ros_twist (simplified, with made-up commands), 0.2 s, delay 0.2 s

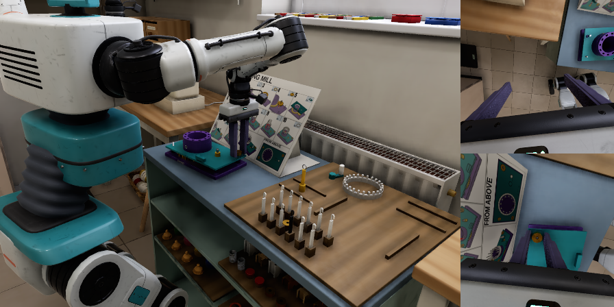R 483 -143 777, 0 0 -100, -98 19 0, 31. L 399 324 1007, 0 0 -100, 0 -100 0, 128. Base. Camera -358 -750 1236, 73 55 -41, 61 -79 1

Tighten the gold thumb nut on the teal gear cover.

right_twist: {linear: {x: 0.000, y: 0.000, z: 0.001}, angular: {x: 0.00, y: 0.00, z: 2.22}}
right_gripper: {position: 0.031}
left_twist: {linear: {x: 0.000, y: 0.000, z: 0.000}, angular: {x: 0.00, y: 0.00, z: 0.00}}
left_gripper: {position: 0.128}
cmd_vel: {linear: {x: 0.000, y: 0.000}, angular: {z: 0.00}}
